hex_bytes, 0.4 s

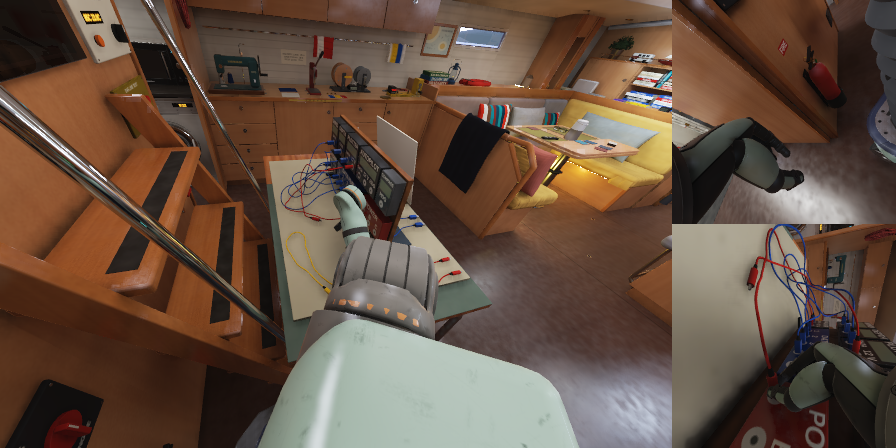R 123 505 633, 59 77 26, -40 0 92, 0, tips 16 31 104, 13 48 105, 5 38 53. L -192 878 -379, 0 100 0, 89 0 -46, 13, tips 13 -21 105, 13 -57 105, 5 -37 62. Base. Head -72 40. Camera 1415, 6 66 75, 100 -8 0

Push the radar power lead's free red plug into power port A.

8078057E7800800800FF97F07EF81B7FA80C8138008008008008057FF800800800D78800800800800800800800800800800800800800800
